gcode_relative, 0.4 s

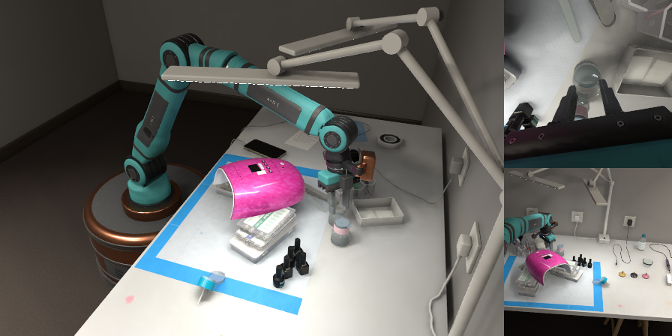R 811 435 813, 17 0 -98, -2 100 0, 36. Camera 1534 -151 1551, -76 33 -55, 41 91 -2

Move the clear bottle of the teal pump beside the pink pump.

G91 G1 X-0.5 Y0.1 Z-0.8 A0.0 B0.0 C0.0 S33.9
